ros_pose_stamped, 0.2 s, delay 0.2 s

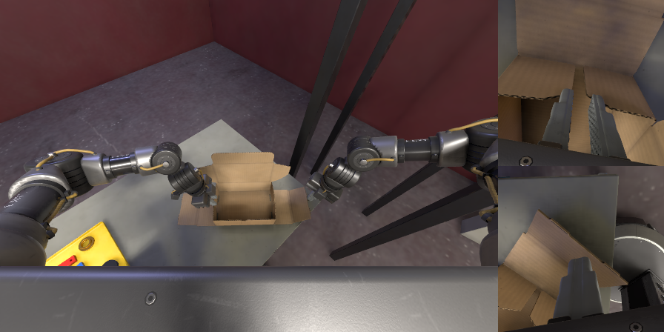R 427 -246 90, 6 18 -98, -58 -80 -19, 0. L 420 141 78, 7 -26 -96, 100 2 6, 18. Base. Head 0 56. Camera 119 -1 764, 56 0 -83, 0 -100 0
right_pose: {position: {x: 0.4266, y: -0.2460, z: 0.0903}, orientation: {x: -0.948, y: 0.303, z: 0.000, w: 0.098}}
right_gripper: {position: 0.0000}
left_pose: {position: {x: 0.4202, y: 0.1410, z: 0.0781}, orientation: {x: 0.695, y: 0.705, z: -0.071, w: 0.117}}
left_gripper: {position: 0.0175}
base: {forward: 0.0000, left: 0.0000, turn_left: 0.000}
head: {pan: 0.000, tilt: 0.977}

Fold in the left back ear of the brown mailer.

right_pose: {position: {x: 0.4276, y: -0.2567, z: 0.0823}, orientation: {x: -0.983, y: 0.149, z: -0.025, w: 0.102}}
right_gripper: {position: 0.0002}
left_pose: {position: {x: 0.4204, y: 0.1419, z: 0.0717}, orientation: {x: 0.695, y: 0.706, z: -0.072, w: 0.114}}
left_gripper: {position: 0.0189}
base: {forward: 0.0001, left: 0.0000, turn_left: 0.000}
